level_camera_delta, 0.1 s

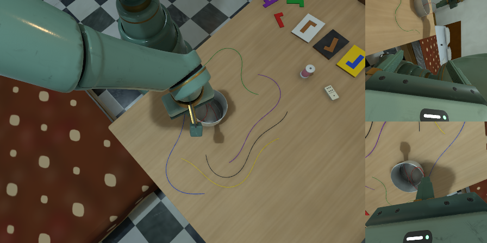R -22 546 175, 0 100 0, -90 0 -43, 0. L 133 475 628, -55 43 -71, -63 -78 1, 110. Camera 666, -7 96 26, 100 8 0

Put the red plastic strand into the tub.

R531527499500442500500 L501500500
